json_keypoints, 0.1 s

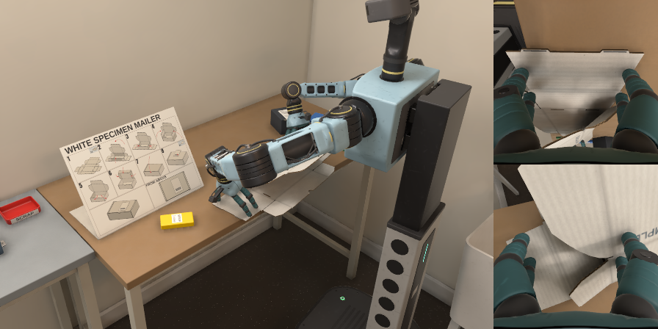R 394 -118 60, -44 20 -87, 38 92 2, 112, tips 19 -66 131, 19 66 131, -19 66 131, -19 -66 131. L 402 275 21, -1 -37 -93, 100 0 -1, 112, tips 19 66 131, 19 -67 131, -19 -66 131, -19 66 131. Base. Camera -428 1284 991, 52 -67 -53, -78 -62 1
{"right": {"points": [446.6, -142.0, 164.9, 368.5, -178.5, 58.6, 418.7, -56.7, 61.6], "thumb": [18.6, -66.0, 131.1], "index": [18.6, 65.6, 131.4], "middle": [-18.6, 65.6, 131.2], "ring": [-18.6, -66.3, 131.0]}, "left": {"points": [403.0, 319.5, 132.2, 468.0, 274.9, 20.3, 336.4, 275.2, 21.1], "thumb": [18.6, 66.4, 130.6], "index": [18.6, -66.9, 130.6], "middle": [-18.6, -66.0, 131.1], "ring": [-18.6, 66.1, 131.0]}, "base": [0.0, 0.0, 0.000]}

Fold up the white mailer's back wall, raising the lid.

{"right": {"points": [446.6, -140.7, 161.9, 369.6, -173.6, 56.8, 415.7, -61.8, 57.6], "thumb": [18.6, -65.2, 131.2], "index": [18.6, 58.9, 133.9], "middle": [-18.6, 59.7, 133.8], "ring": [-18.6, -66.2, 131.0]}, "left": {"points": [399.6, 322.1, 122.1, 462.2, 276.7, 11.9, 340.2, 277.1, 10.0], "thumb": [20.6, 61.4, 132.7], "index": [18.6, -53.0, 134.8], "middle": [-18.6, -66.1, 131.0]}, "base": [0.1, 0.2, 0.000]}
